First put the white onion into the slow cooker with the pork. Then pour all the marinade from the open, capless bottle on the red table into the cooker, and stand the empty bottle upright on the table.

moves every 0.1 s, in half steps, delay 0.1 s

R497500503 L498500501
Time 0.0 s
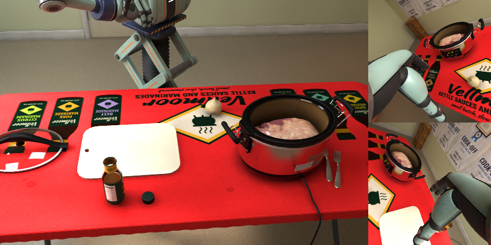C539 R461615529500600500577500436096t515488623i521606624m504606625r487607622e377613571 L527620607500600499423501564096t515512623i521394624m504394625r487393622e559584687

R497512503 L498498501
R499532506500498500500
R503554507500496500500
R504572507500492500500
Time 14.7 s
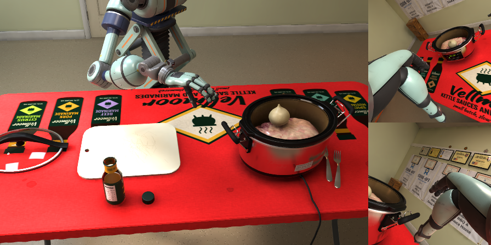C539 R511668486563569465547430446094t515492624i521601626m504601626r487601622e412690563 L527609607500600500423500564096t515512623i521394624m504394625r487393622e559572687

R418502483515522473500
R420504481515522471500
R424504482515520471500
R426504485513520470500
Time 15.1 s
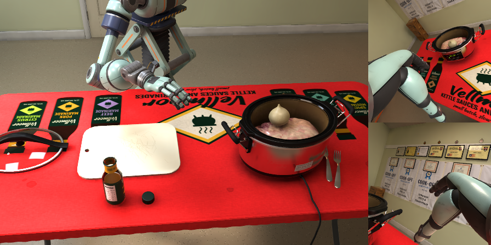C539 R495668482571559461522429433094t515492624i521601626m504601626r487601622e409699573 L527609607500600500423500564096t515512623i521394624m504394625r487393622e559572687

R426502485513520470500
R426502485513520470500
R426502485511520470500
R424504484512520468500
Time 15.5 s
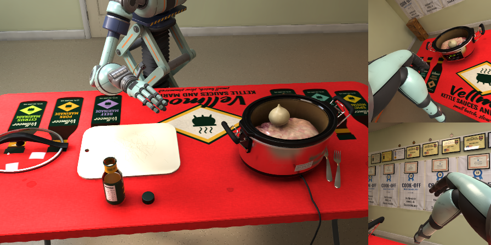C539 R479668478577546455496434425094t515492624i521601626m504601626r487601622e411706582 L527609607500600500423500564096t515512623i521394624m504394625r487393622e559572687

R422502484510520467500
R420502483509520469500
R420504481509520469500
R416504481508520467500
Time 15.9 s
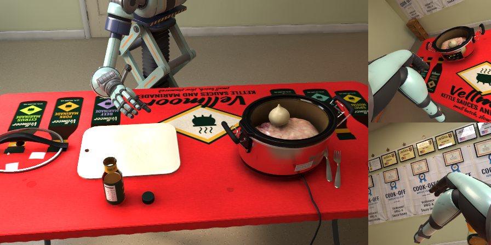C539 R462668474579531447470443423094t515492624i521601626m504601626r487601622e415710588 L527609607500600499423500564096t515512623i521394624m504394625r487393622e559572687

R416506481508520467500
R416512481508520467500
R418520481509520469500
R419532479512518468500
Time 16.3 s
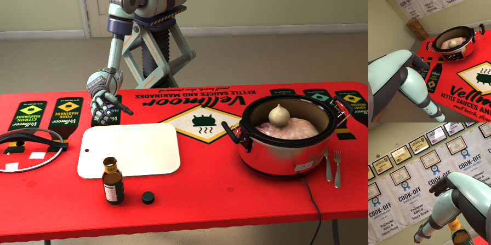C539 R444671469576515437447459426094t515492624i521601626m504601626r487601622e420713591 L527609607500600499423500564096t515512623i521394624m504394625r487393622e559572687

R425544478512516468500
R433558478514516468500
R443576479517516471500
R457586480518512475500
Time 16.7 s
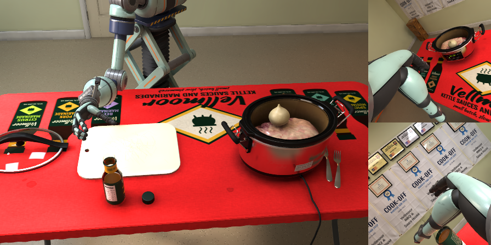C539 R430683464571505429431480430094t515492624i521601626m504601626r487601622e424714592 L527609607500600499423500564096t515512623i521394624m504394625r487393622e559572687

R473592483521508480500
R484588488520506486500
R494570492516504493500
R499548496511502496500
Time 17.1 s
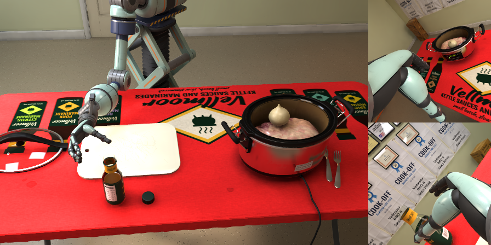C539 R426701460568507427427498432094t515492624i521601626m504601626r487601622e426714592 L527609607500600499423500564096t515512623i521394624m504394625r487393622e559572687

R500524498
hold
hold
R506510491
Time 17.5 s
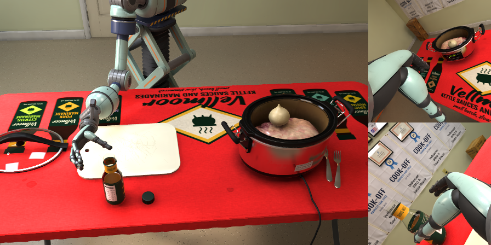C539 R426704460568508427427500432094t515492624i521601626m504601626r487601622e427714592 L527609607500600499423500564096t515512623i521394624m504394625r487393622e559572687

R518524477t500503501i500499501
R529536464500498500500t500508502i500496501m500498500
R535540455t500501500i500499500m500501500
R532534458t500504501i500499500m500499500
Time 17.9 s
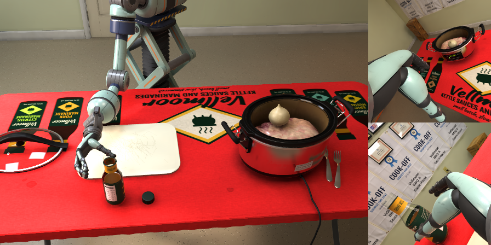C539 R432712452569508428428500431086t515497626i521596627m504601626r487601622e424711586 L527609607500600499423500564096t515512623i521394624m504394625r487393622e559572687

R529522466t500508501i500498500m500498500
R530516470t501512502i500497501m500496500
R532514470i500499500
R534514469t500489498i500510498m500502500
